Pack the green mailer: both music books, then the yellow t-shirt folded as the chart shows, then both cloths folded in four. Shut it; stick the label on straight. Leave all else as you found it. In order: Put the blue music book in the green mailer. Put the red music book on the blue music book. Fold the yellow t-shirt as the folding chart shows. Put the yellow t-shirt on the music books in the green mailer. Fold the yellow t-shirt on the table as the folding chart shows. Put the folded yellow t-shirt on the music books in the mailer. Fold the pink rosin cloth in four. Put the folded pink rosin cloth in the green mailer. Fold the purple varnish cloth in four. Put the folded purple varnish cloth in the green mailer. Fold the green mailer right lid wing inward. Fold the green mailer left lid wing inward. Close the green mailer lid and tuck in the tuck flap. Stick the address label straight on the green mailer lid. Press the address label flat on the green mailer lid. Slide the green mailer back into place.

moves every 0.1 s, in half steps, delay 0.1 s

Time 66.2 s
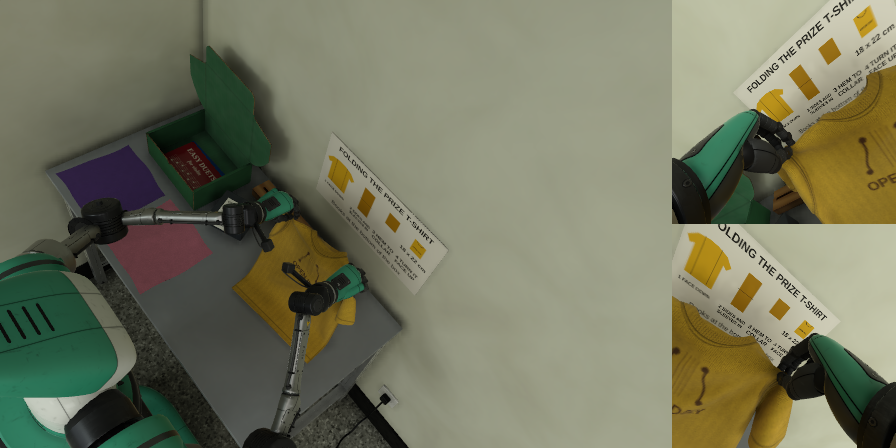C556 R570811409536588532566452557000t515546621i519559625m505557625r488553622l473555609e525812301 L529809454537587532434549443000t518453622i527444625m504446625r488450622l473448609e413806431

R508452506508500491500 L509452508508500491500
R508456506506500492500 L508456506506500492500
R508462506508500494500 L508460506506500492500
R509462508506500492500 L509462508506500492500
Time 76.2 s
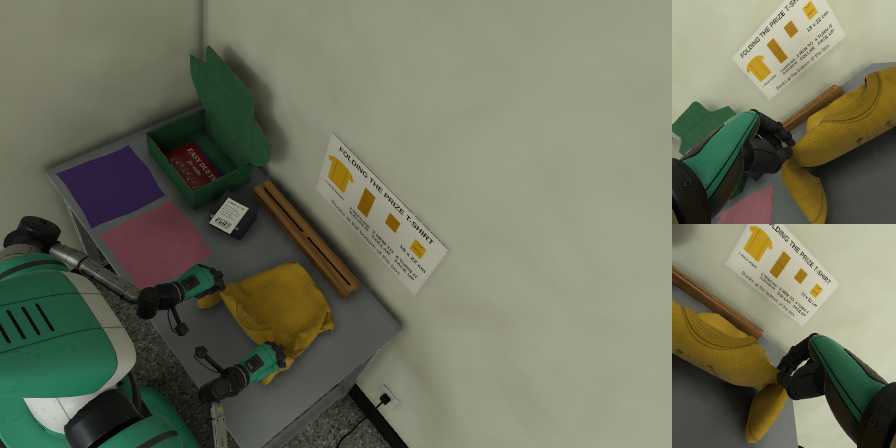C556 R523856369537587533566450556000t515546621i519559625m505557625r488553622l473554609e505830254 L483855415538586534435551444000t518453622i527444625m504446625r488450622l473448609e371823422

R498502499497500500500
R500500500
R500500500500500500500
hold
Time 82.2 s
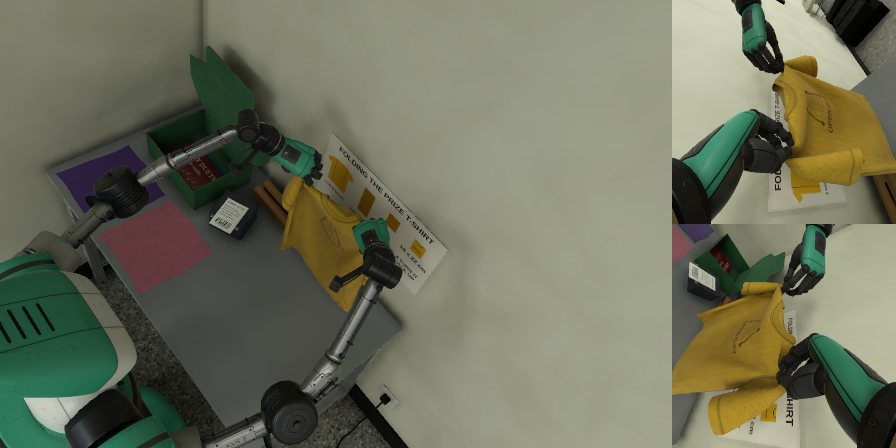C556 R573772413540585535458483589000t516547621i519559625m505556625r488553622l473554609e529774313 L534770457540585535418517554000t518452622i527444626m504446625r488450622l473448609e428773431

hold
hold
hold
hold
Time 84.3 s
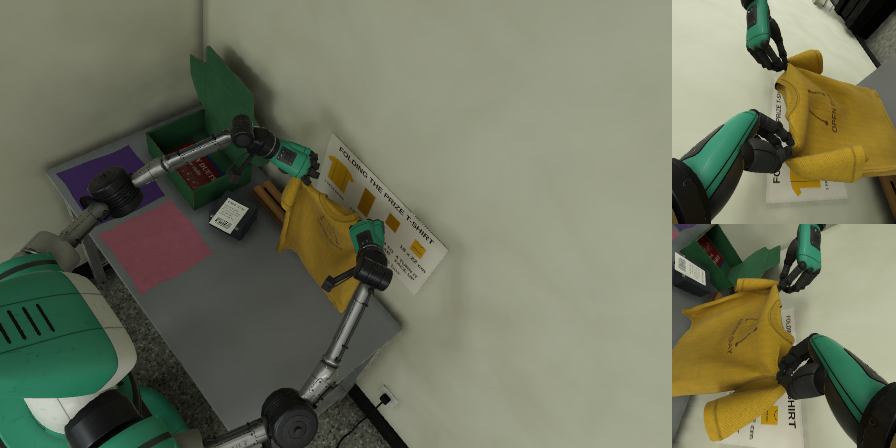C556 R572778418544581539464476590000t516547621i519559625m505556625r488553622l473554609e530781311 L533777462545580539416523549000t518452622i527444626m504446625r488450622l473448609e421779434

R500558544518514497500 L498558546500486482500
R505554541518516497500 L505552544500486482500
R505546528517514499500 L504546532499486483500
R478538489512510502500e508538460 L476538491499490489500
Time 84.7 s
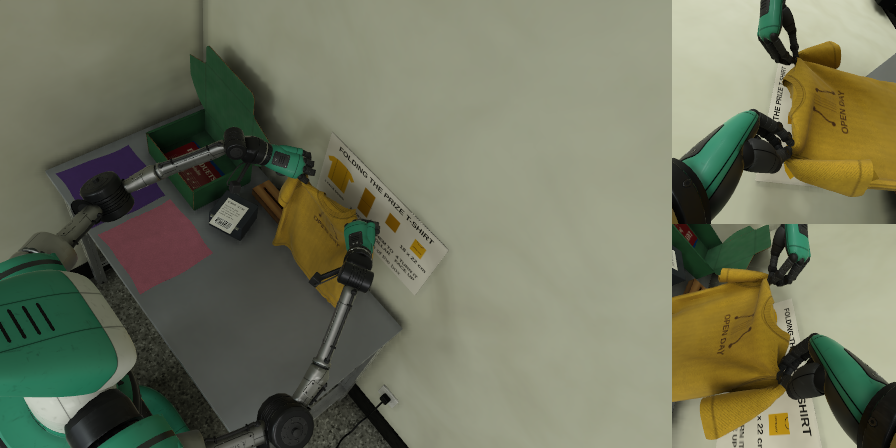C556 R573789426550575543473466590000t516547621i519559625m505556625r488553622l473554609e529790311 L534787471550575543415534540000t518452622i527444626m504446625r488450622l473448609e416788436

R447536448506506502500t503523488 L444536448500494494500
R429538422503504500500 L428538421497496497500
R430544415502504501500 L430544415
R436554418502504504500m500492496 L436554418497498500500e419522503
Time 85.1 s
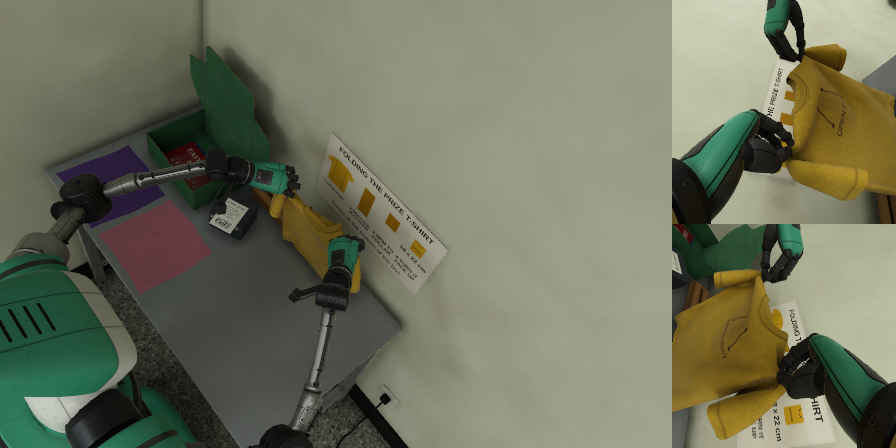C556 R561798413551574544477462590000t516547621i519559625m505556625r488553622l473554609e532800293 L521796458551574544414537536000t518452622i527444626m504446625r488450622l473448609e398796438

R445562423499502507500i501481492 L445562423496496502500e429518498
R451566425496502507500 L450566426493496502500
R454564427498504506500 L451564430492496504500
R453564432498504506500t502522488r500499500 L452562433492498504500
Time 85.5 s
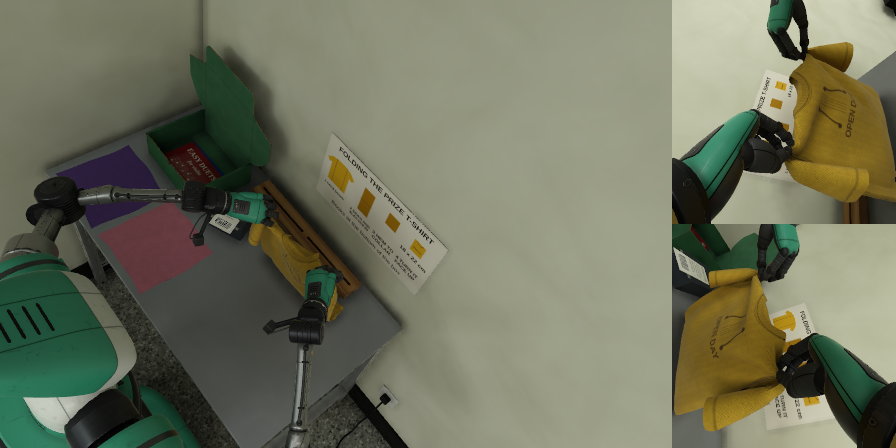C556 R550811397549576543481461590000t517548621i524559625m504556624r488553622l473554609e529807275 L510809442549576543413538532000t518452622i527444626m504446625r488450622l473448609e384801437

R455562439498504506500l500499500 L453560437495498503500
R458558444498504506500i496481493 L457558446495496503500
R460556451498504506500 L459554453495496503500
R462550458498504506500 L462548458493496502500
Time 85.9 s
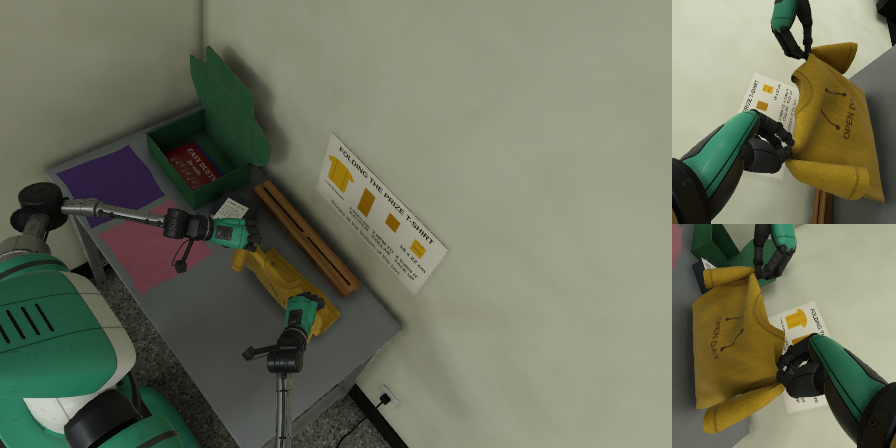C556 R541823385547578541485461591000t516548621i521559626m504556624r488552622l473554609e524810261 L501821431547578541412538528000t518452622i527444626m504446625r488450622l473448609e375804434

R466544463498504506500t503522488i499481492m501492497 L466544463
R472534471498502506500i499480492 L471536473495496503500
R478526479498502506500 L477526481495496503500
R488514490499502504500t502523487m500491496 L488514490
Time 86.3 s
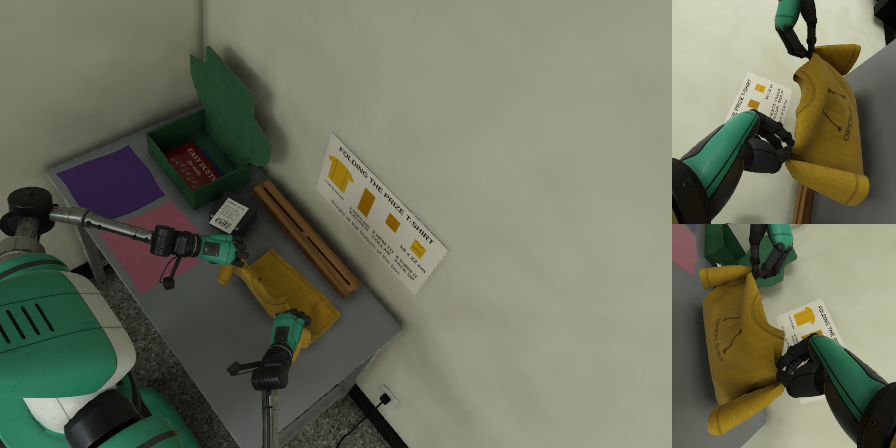C556 R535830379545581539488462592000t517548621i522559626m505555625r488552622l473554609e521811254 L495829424545580539411538524000t518452622i527444626m504446625r488450622l473448609e370806432

Rr500499500
R500500500l500499500
hold
hold
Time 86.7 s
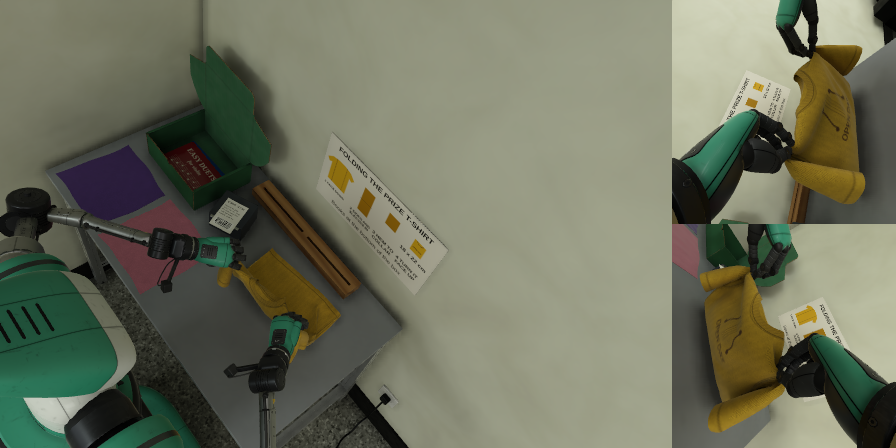C556 R534831379544581539489462592000t517548621i522559626m504555625r488551622l472553609e521811254 L495830424545581539411538524000t518452622i527444626m504446625r488450622l473448609e369806432

hold
hold
hold
hold
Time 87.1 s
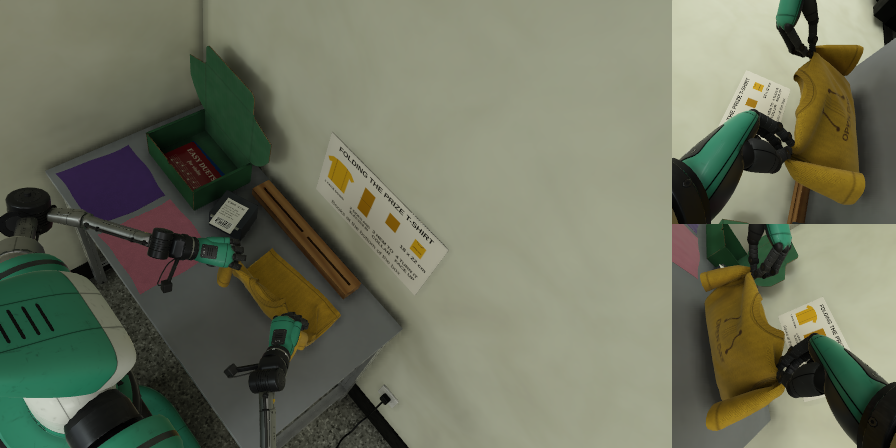C556 R534831379544581539489462592000t517548621i522559626m504555625r488551622l472553609e521811254 L495830424545581539411538524000t518452622i527444626m504446625r488450622l473448609e369806432

hold
hold
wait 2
R494506495499500502500 L492506494499500502500
R486512488497502503500 L486512488497500503500
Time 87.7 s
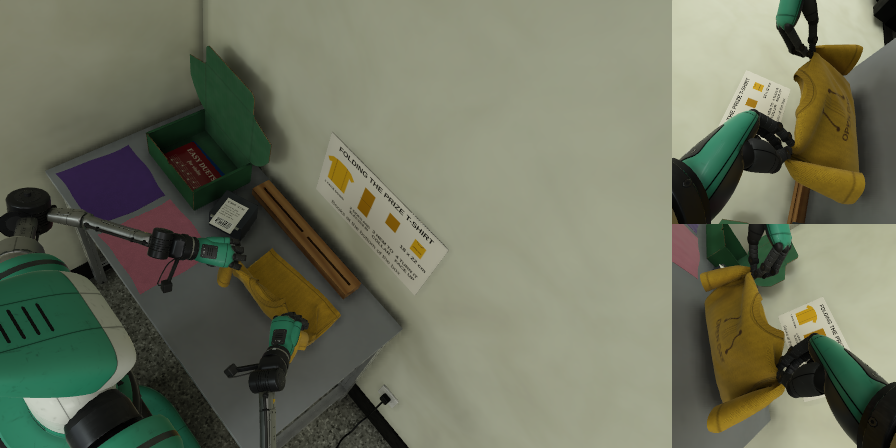C556 R534831379544581539489462592000t517548621i522559626m504555625r488551622l472553609e521811254 L495830424544581539411538524000t518452622i527444626m504446625r488450622l473448609e369806432

R480518483496502505500 L480518483496498505500
R475522479496502505500 L475522479493498505500
R474528475495502506500 L471528476493498505500
R469530474495502509500 L470530477495498506500
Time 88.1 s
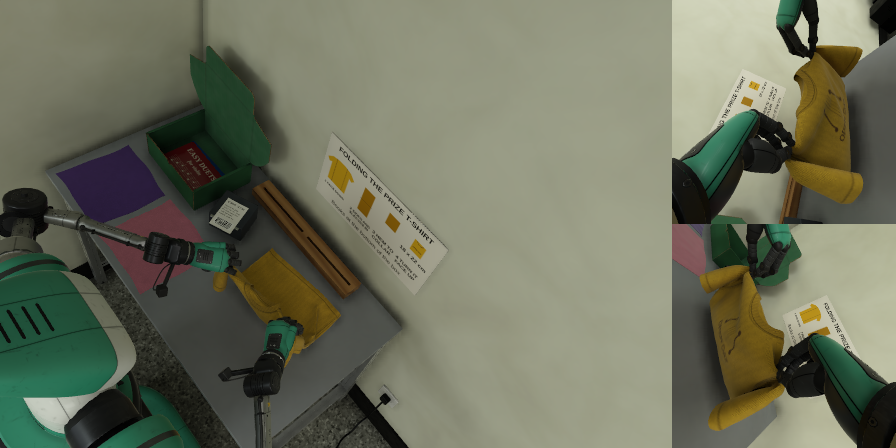C556 R530836375542583536492464593000t517548621i522559626m504555625r488551622l472553609e519811250 L490834420542583536409536522000t518452622i527444626m504446625r488450622l473448609e366806431

R468530473495502509500 L469530474494498508500
R468530473495500509500 L468530473491498508500
R469528474494502508500 L468528473492498506500
R471528476492502509500 L469526474492498506500
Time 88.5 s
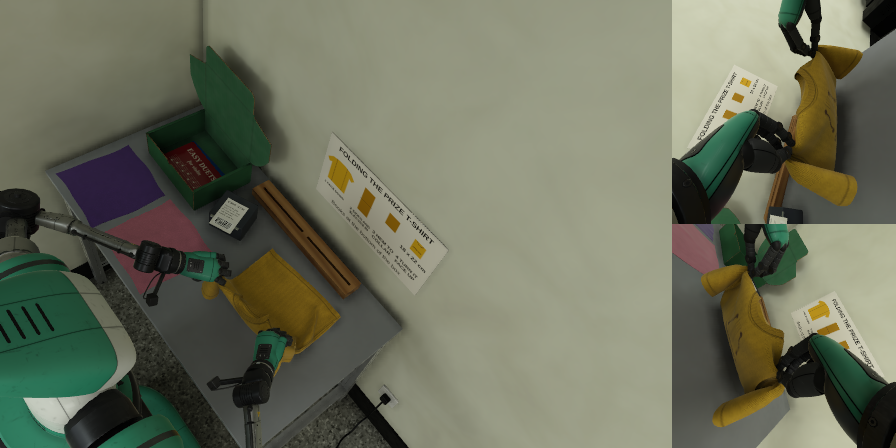C556 R523842369537587533495467594000t517548621i522559626m504555625r488551622l472553609e517810246 L484841414537587532407533519000t518452622i527444626m504446625r488450622l473448609e362805429

R469526474494502510500 L469526474492498509500
R468526473494502510500 L469528474491496511500
R468526470491504511500 L468528473489496509500
R468526470491504511500 L465526473489496509500
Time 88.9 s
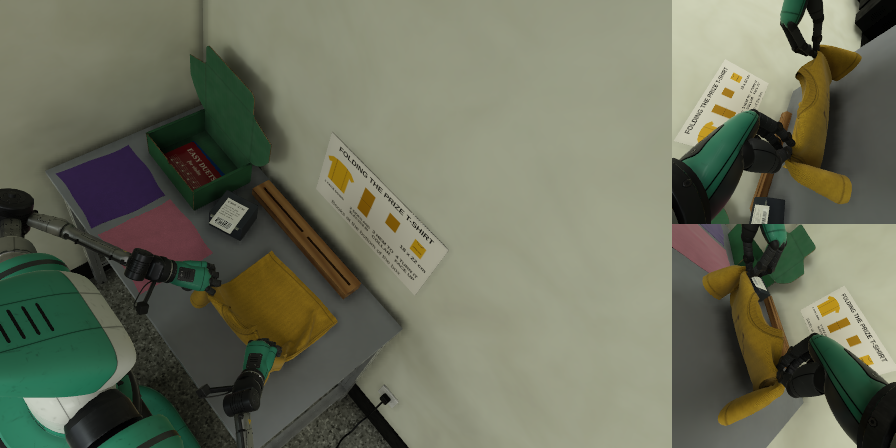C556 R516849363530591527499472596000t517548621i522559626m504555625r488551622l472553609e515808242 L476848408531591527405528514000t518452622i527444626m504446625r488450622l473448609e359804428

R471524473493504512500 L468524473489496509500
R472522477493504512500 L472522477492496509500
R479518482494504510500 L482516485494498508500
R485512487495502506500 L490508494
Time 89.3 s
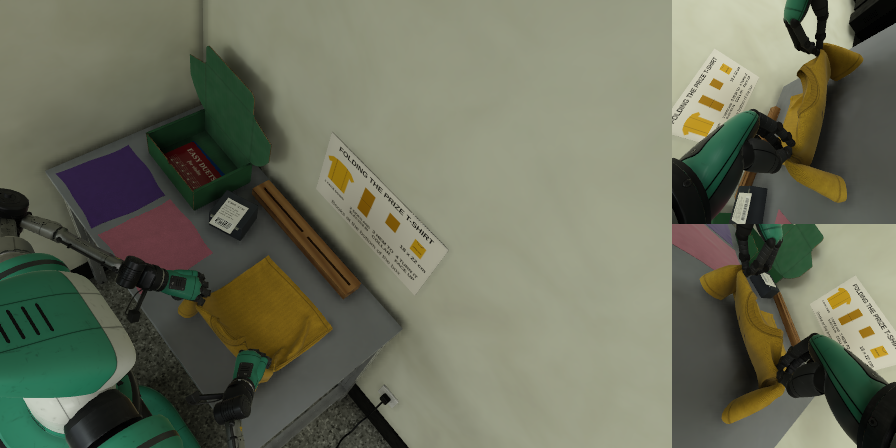C556 R510853358524595522504477597000t517548621i522559626m504555625r488551622l472553609e514807240 L471852403525594523403523510000t518452622i527444625m504446625r488450622l473448609e356803427

R491506492 L497504497
R497502497
L500500500
hold
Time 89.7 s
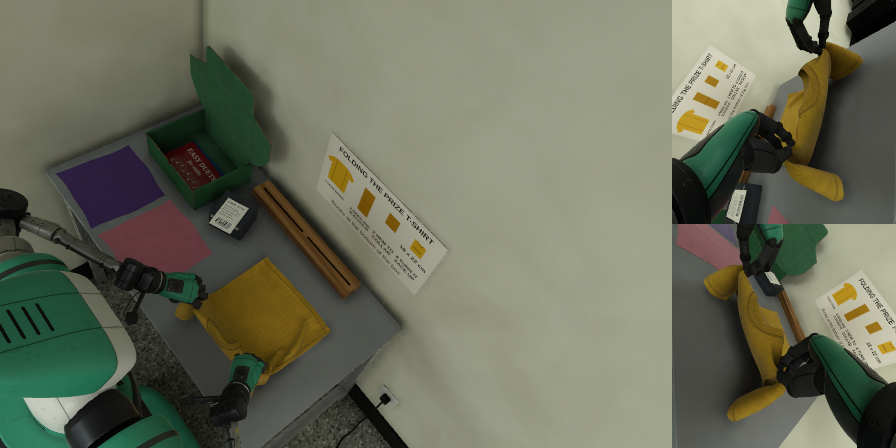C556 R509854356523595520505478598000t517548621i522559626m504555625r488551622l472553609e513807240 L470853403524595521403522510000t518452622i527444625m504446625r488450622l473448609e356803427

hold
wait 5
R497504500499500502500 L500504497497500503500
R494510500496500505500 L501508493495500506500
R492516504494500508500 L501512490491500508500
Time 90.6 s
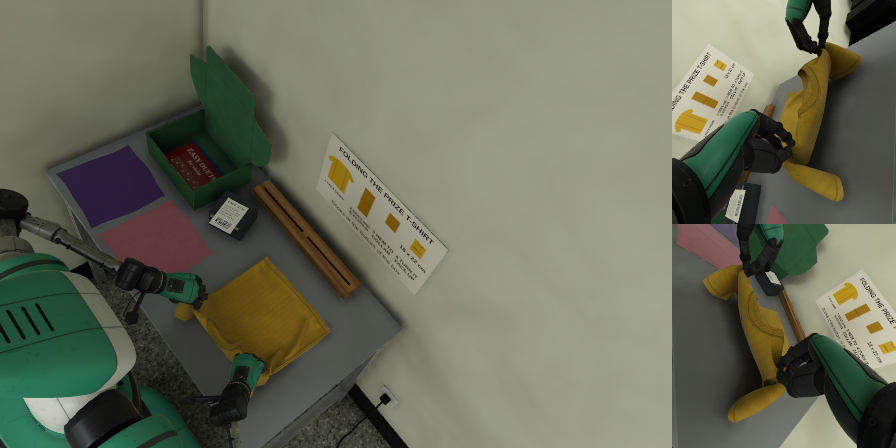C556 R508855356522596519505480598000t517548621i522559626m504555625r488551622l472553609e513808240 L470854402522596520403520510000t518452622i527444625m504446625r488450622l473448609e357804427

R491520505491500511500 L500516487489500509500
R489522504490500512500 L500518487490500512500e517512504
R486524504490500512500 L500520484490500512500e520514504
R485526503490500512500 L501522483490500512500
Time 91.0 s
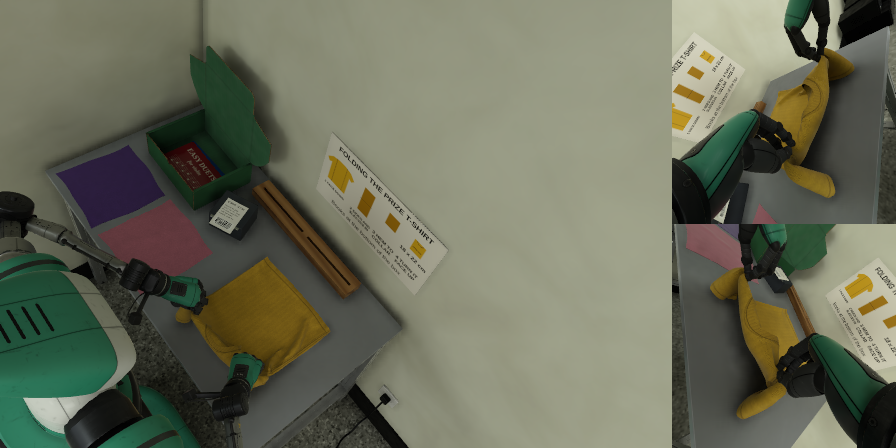C556 R506860357514598512506487599000t516548621i522558626m504555625r488551622l472553609e514812244 L470858399514598513401513508000t518452622i527444625m504446625r488450622l473448609e360807428

R486526504490500512500 L500522482490498512500
R485526503490500512500 L501522483490498512500
R483526504491502511500 L501524483488498511500
R482526506494502510500 L500526482489498509500
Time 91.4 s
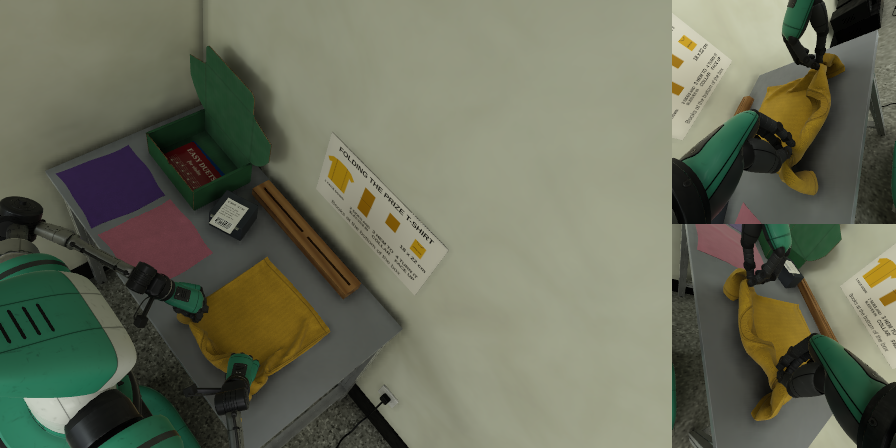C556 R502866358505600505507495600000t516548621i522558626m504555625r488551622l472553609e513817247 L470863395506600505400506507000t517452622i527444625m504446625r488450622l473448609e364811427

R482528503491504511500 L500528482491498511500
R480528502491504511500 L498530480491496511500
R482528500492506509500 L497530482492494509500
R484530497492506509500 L494530485492492509500
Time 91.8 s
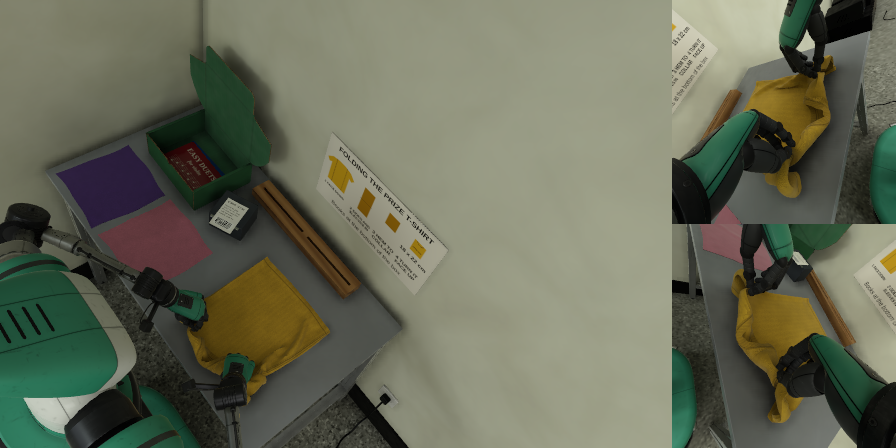C556 R498872358498600499510501599000t516548621i522558626m504555625r488551622l472553609e512821251 L469869391499600498400499504000t517452622i527444625m504446625r488450622l473448609e367816426

R488528493492508509500 L491528489492492509500
R492528485492512506500 L485526493495488509500
R494528479492516506500 L480526496495484509500
R494526476492520506500 L476526498495480509500
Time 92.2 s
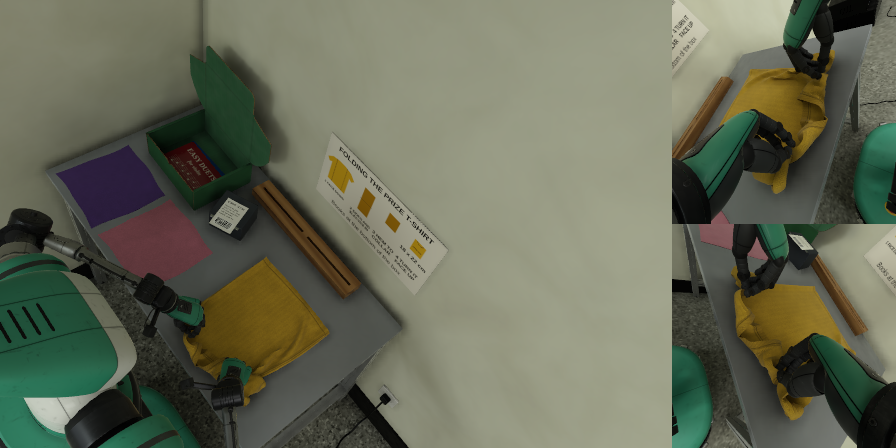C556 R496878355492599493518508598000t516549621i522558626m504555625r488551622l472553609e510823250 L466875389492599493400492495000t517452622i527444625m504446625r488450622l473448609e367818424

R498522475493522505500 L475524502496478507500
R499520476495522503500 L475520502499478507500
R501518474494522500500 L475518505500478506500
R502514476494524500500 L476514506500478506500
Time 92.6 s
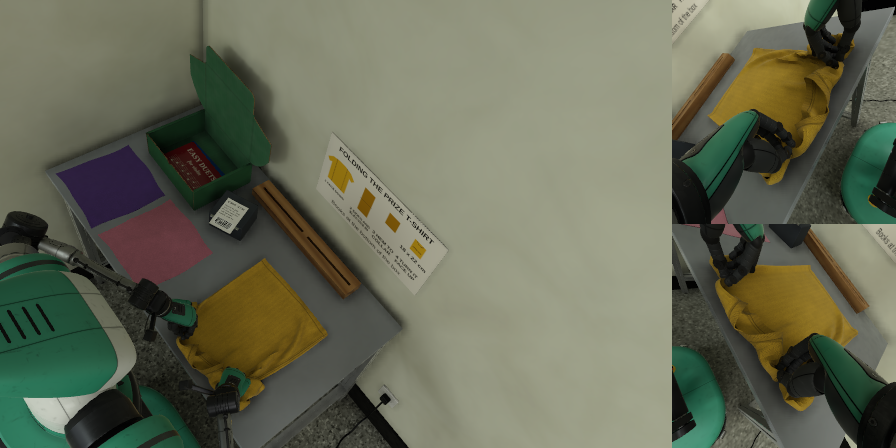C556 R496882350488599491533513593000t516549621i522558626m504555625r488551622l472553609e507824247 L461879390489599490403487480000t517452622i527444625m504446625r488450622l473448609e364819422

R502512476494524500500 L476512506500478506500
R502510478494520500500 L479510506500480506500
R503508484496514499500 L485508506500484503500
R502506491e501496498 L492504504
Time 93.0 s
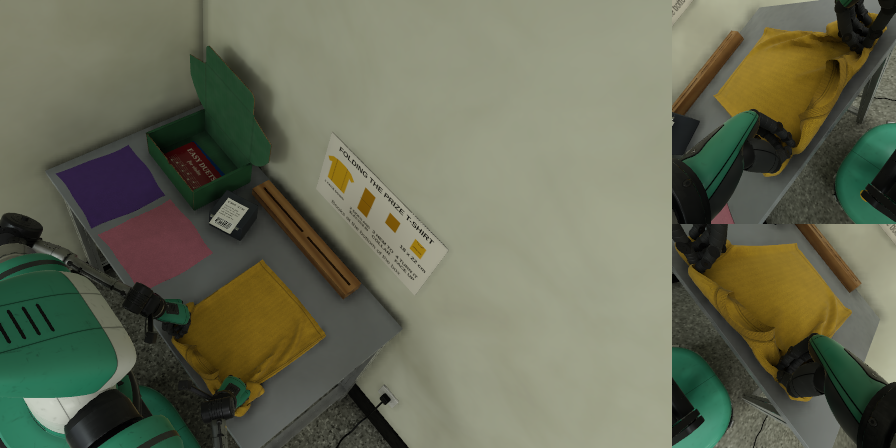C556 R496884346486598489546516587000t516549621i522558626m504555625r488551622l472553609e505824245 L457882391487599488407484466000t517452621i527444625m504446625r488450622l473448609e361819421

L497502500502498501500
L500500500
hold
hold
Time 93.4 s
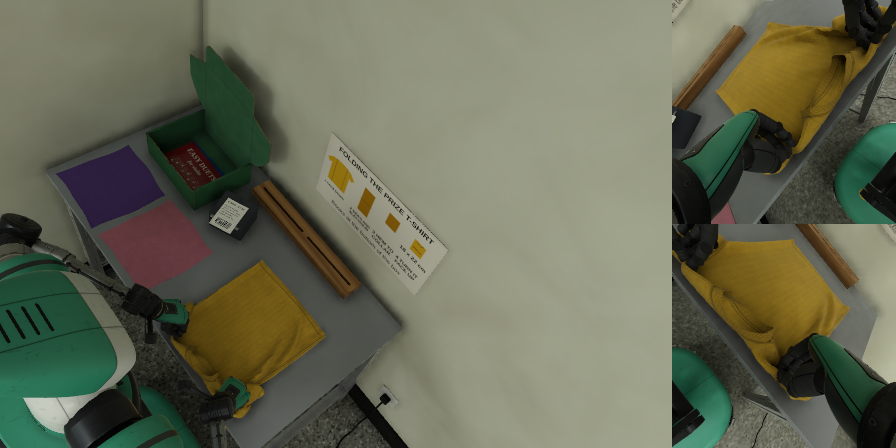C556 R496884345487599489547516587000t516549621i522558626m504555625r488551622l472553609e505823245 L456882391487599489408484465000t517452621i527444625m504446625r488450622l473448609e361819421

hold
R500500500500500500500
hold
hold
hold
R500500500
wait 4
Rt502520489i498482492m500493496l500501500 Lt501480489i493516493m500507497
R500504497t501508496i498488496m500496498r500503500l500503500 Lt500492496i494510496m500503498r500497500l500497500
Rt499492502i499498499m500503500r500508500l500506500 L498498499t499508502i496501499m500497500r500492500l500493500
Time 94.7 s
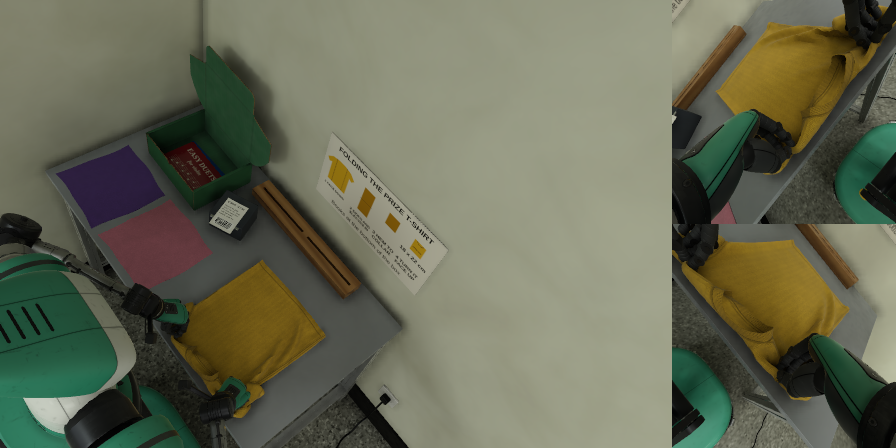C556 R496884345487599489547516587000t516548621i522559626m504555625r488551622l473554609e505823245 L456882391487599489408484465000t516452621i523443626m504445625r488449622l473448609e361819421

Rt499486503i499501499m500505500l500506500 Lt499514503i498498500m500495501l499492500
R500502497497502500500t499485503m500505500r500506500l500506500 Lt500515503i498497499r500493500l500493500
Rt499487503m500504501l500504500 Lt500511502i498497500
R500500500500500500500t500495501 Lt500503501i499499500m500499500
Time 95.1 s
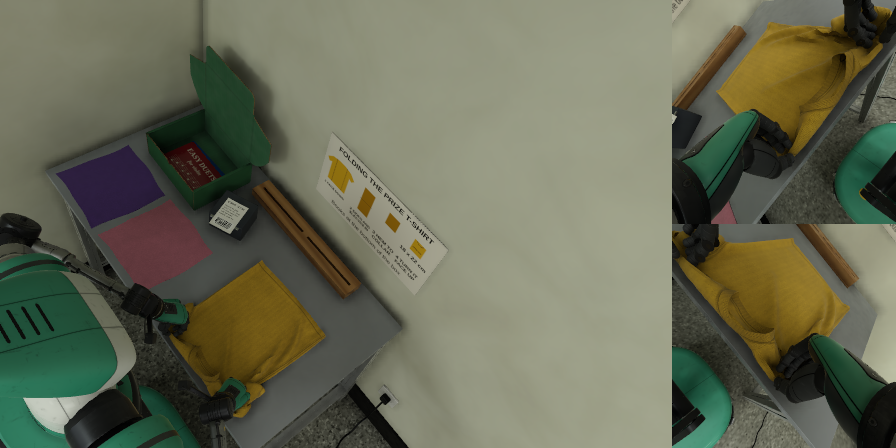C556 R496884345486598489548517586011t515533624i521559625m504559625r488559622l473561609e505823245 L456882391487599489408484465011t515467624i521441625m504441626r488441621l472439609e361819421

Rt500501500m500503501
Rt500500499i500504501m501506501r500503500l500503500 Lt500500499i501498500m500498499r500497500l500497500
R498500499 L501498498
Rt500496500i500507501m500508501r500505500l500505500 Lt500504500i500495500m500495500r500496500l500495500
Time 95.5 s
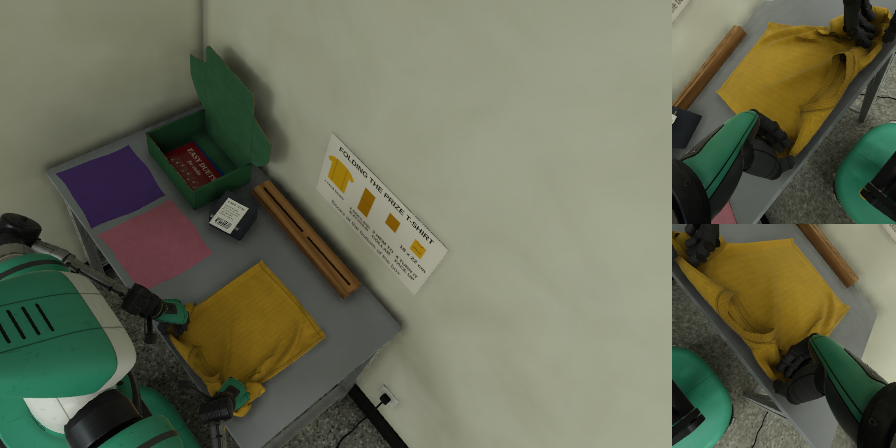C556 R496884345487598489547516587014t515532624i521561625m505562625r488562622l472564609e505823245 L456881391487599489408484465013t515467624i521439625m504439625r488438621l473436609e361819421

R498498499t500497500i500506500 L498496499r500497500l500497500
Rt500496500i500508499m500509500r500505500l500505500 L498496499t500505500i500495500m500495500r500495500l500496500
R498498499t500497500i500507500r500503500l500503500 L498496499l500497500
R495494496499500502500t500495500i500507500m500508500r500505500l500504500 L495492496499500502500t500505500i500496500m500496500r500496500l500496500
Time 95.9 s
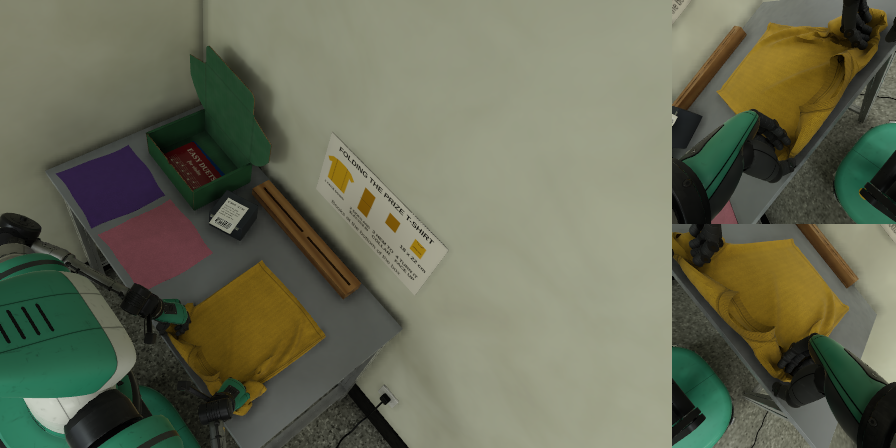C556 R496884345487598489547516587026t515528624i521569625m504570625r488567622l472569609e505823245 L456881390487599489408484465024t515472624i521434625m504434625r488433621l473432609e361819421

R492486491497498503500i500505500r500503500l500503500 L488486493496500502500i500497500r500497500l500496500
R489478485497496503500t500495500i500505500m500506500r500505500l500505500 L484478492496502502500t500505500i500495500m500495500r500495500l500495500
R489472483497494503500i500500501m500499500r500503500 L481472492497506503500
R499462483500492503500t500497500i500499500r500503500l500503500 L483462501499510502500t500503500i500497500m500497500r500497500l500497500
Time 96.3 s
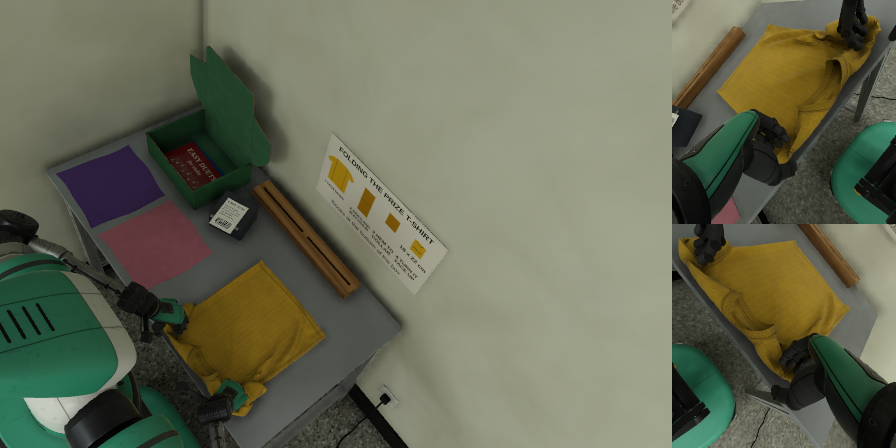C556 R493880342485598487545519587037t515523624i521575625m504576625r488572622l472574609e507820243 L453877389485598487407482467034t515477624i521429625m504429625r487428621l473426609e359816422

R518450481504488501500i500498500 L485450521500512497500t500502500
R542438475507482498500t500498500i500500499m499500500r500502500l500502500 L488446539501516493500t500502500i500498500m500498500r500498500l500498500
R560428469509478495500i500501500 L493462533501512496500r500499500
R556438474508482494500 L497484516i500499500
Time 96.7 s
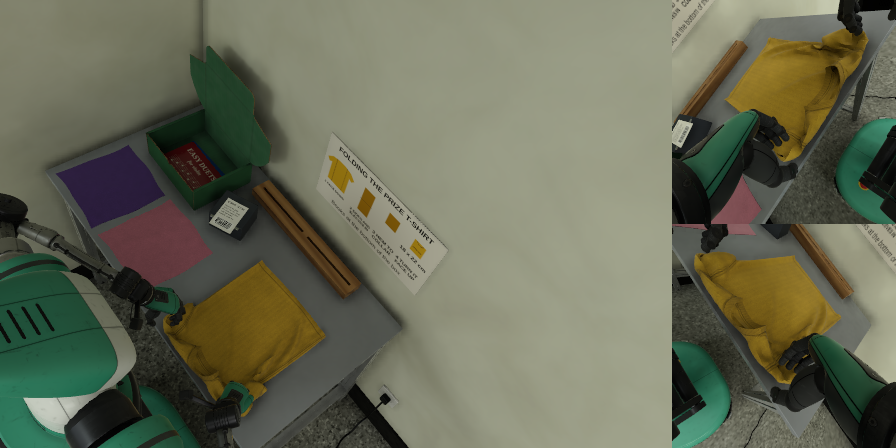C556 R501868337488599490534514593037t515521624i521573625m504574625r488574622l472576609e513802236 L450867394487599489404485476038t515479624i521427625m504427625r487426622l473424609e354803426

R530466486505490497500 L500498503
Rm501500500
hold
hold
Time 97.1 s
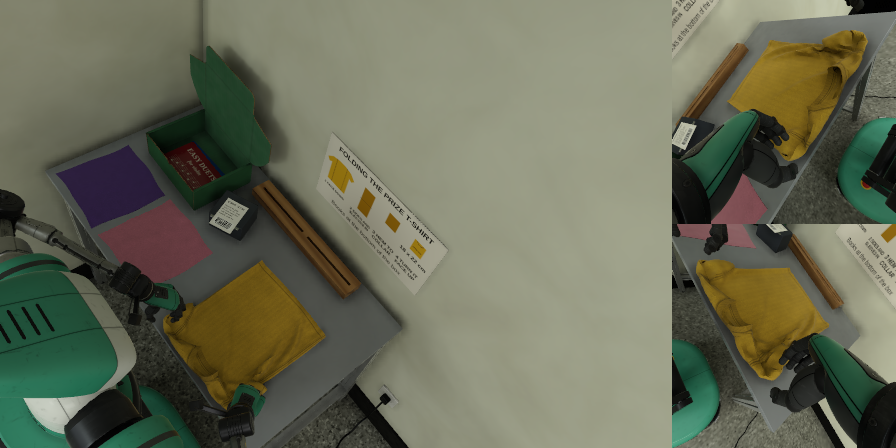C556 R505863335490599492530511595038t514521624i521574625m504574625r488574622l472576609e514793234 L450867395487598489404484476038t515480624i521426625m504426625r487426622l473424609e354803426

hold
R503502500500496500500 L502500504501504498500
R504504501501492498500r500499500l500499500 L502500507501510496500t500499500l500501500
R507504504503488497500i500499500m500499500 L503500513501514496500t501500500i500501500m500501500
R509504505505484497500t501501500 L503502515502518494500t500499500r500501500
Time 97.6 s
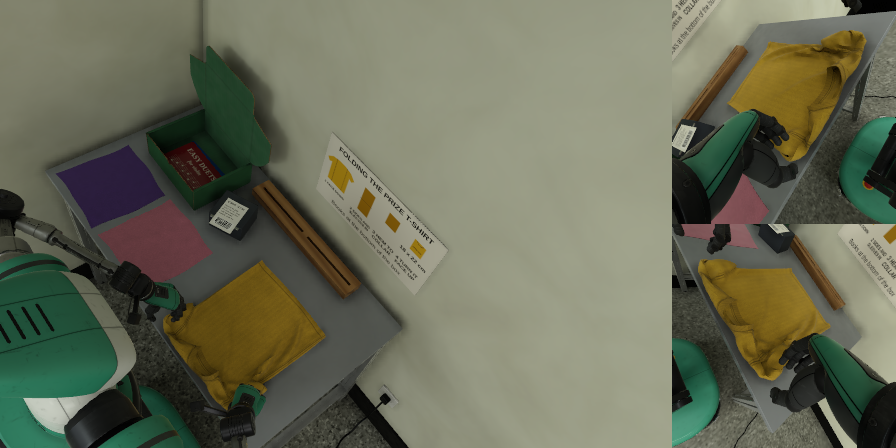C556 R505864336491599492527510596038t514521624i521574625m504574625r488574622l472576609e514793234 L451867396488599490403486481038t515479624i521426625m504426625r487426622l473424609e354801427

R512506505505482497500t501504500i500498500 L505502519504522493500t500496500i500502500
R512506505504480495500t500501500m500499500r500499500l500499500 L503502521504524493500t500499500m500501500r500502500l500501500
R513508506504478495500t500503500 L505500522504524493500t500497500r500501500
R513508506505476497500t500500501i500499500m500498500r500498500l500498500 L505502522502526491500t500501500i500501500m500502500r500501500l500502500
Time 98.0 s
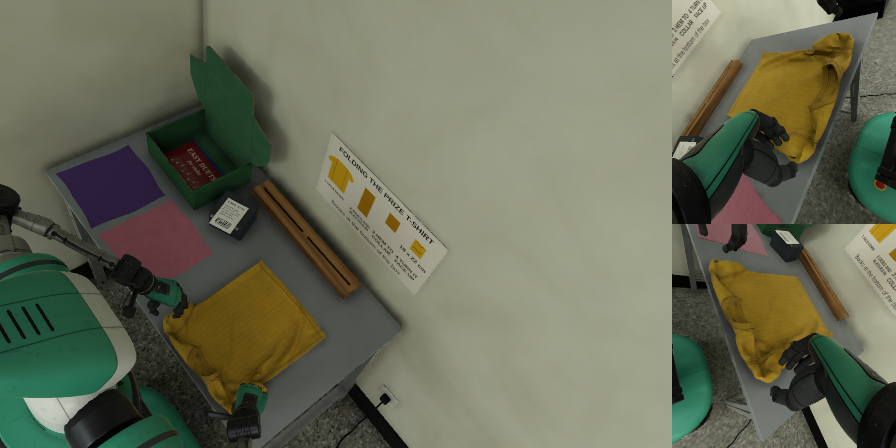C556 R508865337495600494514507599035t515523624i521572625m504573625r488573622l472575609e514793234 L452868400491599494400491496034t515477624i521428625m504428625r487428622l473425609e352797427

R513510506505474497500t500503500i500499500m500499500l500499500 L505504522502528491500t500497500i500501500m501500500l500501500
R513510506505474497500t500499500i500499500m500498500l500499500 L503504521504530493500t500501500m500501500r500501500l500501500
R513510506505474497500t500500499l500499500 L503502521504530493500t500497500i500501500
R515510504505474497500i500499500r500499500 L506502521504528493500t500501500i500501500m500502500r500502500l500501500
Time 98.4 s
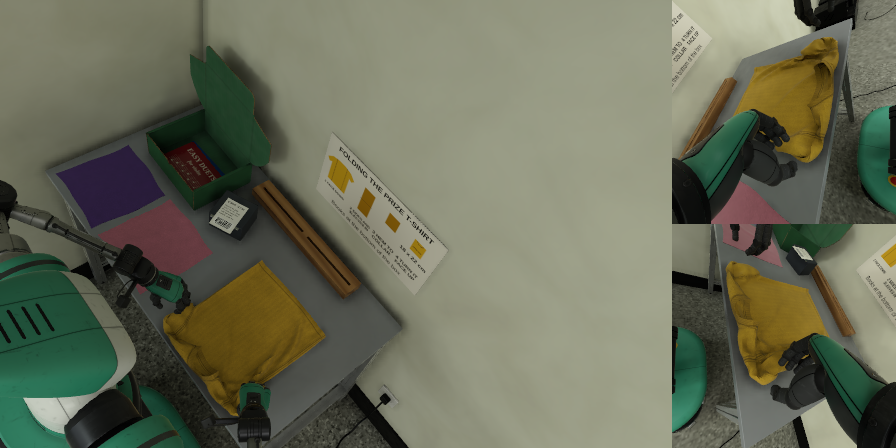C556 R511867338498600497496502600032t515524624i521571625m504571625r488571622l472574609e515795235 L453868405496600498401497516032t515476624i521429625m504429625r488428621l473426609e352794428

R513512506504474498500t500505499i500499500l500499500 L506504518502528494500t500497500m501500500r500501500
R510512506501476498500t500501500i500499500m500499500r500499500l500499500 L505506512501528496500t500494499i500503500m500501500r500501500l500501500
R509514505501476498500t500502500i500499500 L505506509500526497500t500499500i500501500l500501500
R506516505501476498500t500498501 L505508507500524497500t500502500
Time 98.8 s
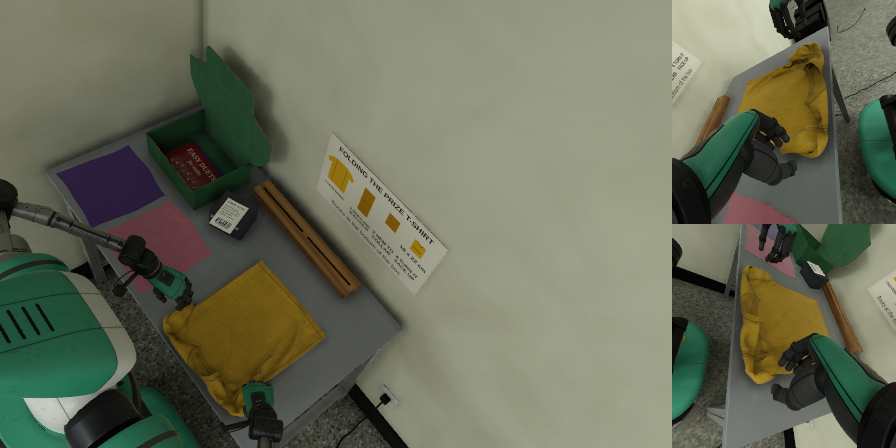C556 R513870340500600499478500597029t515526624i521570625m504570625r488570622l472572609e515798237 L454869408500600500407500536027t515472624i521431625m504430625r488430621l473427609e353795428

R506520505500476500500t500502500i500498500 L503514505501526498500
R505524504500474500500t500499500i500500501 L505520504500526500500
R505530504500472500500t500499500i500501500 L505526504500528500500
R503532505500472500500i500501500 L503530503500528500500
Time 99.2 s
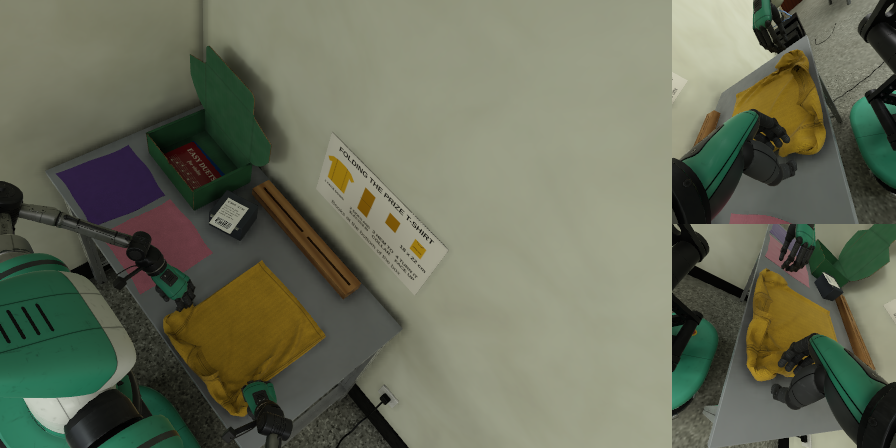C556 R515874340500600500460500592028t515526624i521569626m504569625r488570622l472572609e515805240 L455873409501600500415501552030t515475624i521431625m504430625r488430621l473428609e356800428

R503532505500476500500 L502532501500524500500
R505528504500478500500 L502530501500522500500
R503522503500482500500 L502524501500518500500
R502516501500488500500 L502516501500512500500
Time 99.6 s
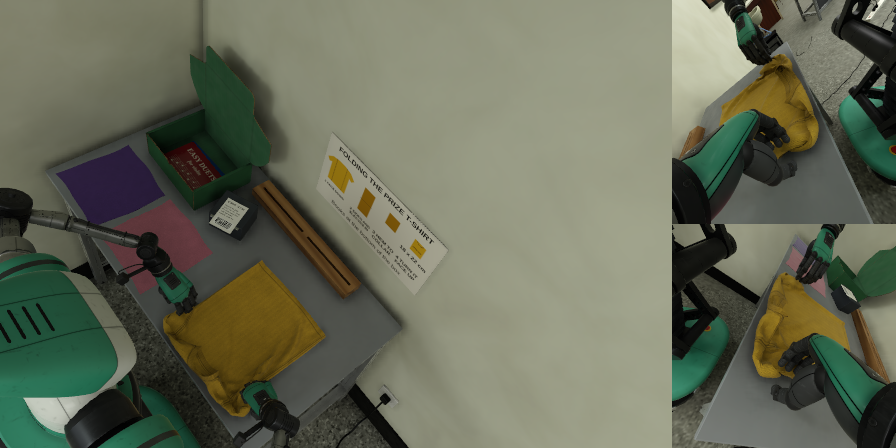C556 R515881341500600500445500583030t515524624i521570625m504569625r488570622l472572609e515811245 L456879409501600500425501567030t515475624i521431625m504430625r488430621l473428609e360806428

R502508501500494500500 L499508502502506501500
L500502500
hold
hold
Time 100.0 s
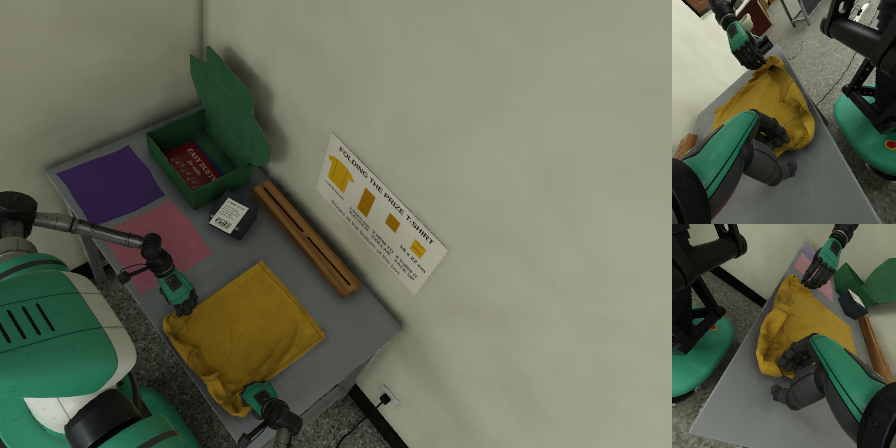C556 R516883342500600500441500581030t515524624i521570625m504569625r488570622l472572609e515812246 L456880410500600500428500570030t515475624i521431625m504430625r488430621l473428609e361807428

hold
R500500500
R498502499 L500502500
R498504499 L500504500
R500506500 L500506500
R500506500 L500506500
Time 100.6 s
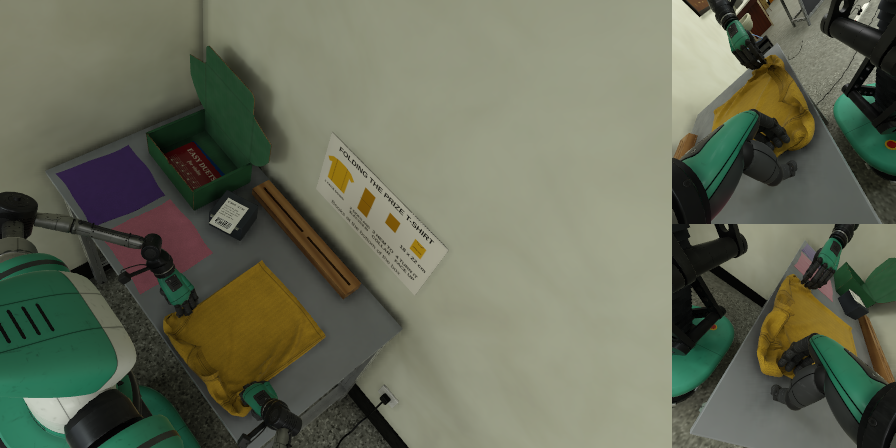C556 R515883342500600500442500581030t515524624i521570625m504569625r488570622l472572609e515812246 L456881410500600500428500569030t515475624i521431625m504430625r488430621l473428609e361807428

R500506500 L500506500
R500506500 L500504500
R500506500 L500504500
Rm499500500 L500504500
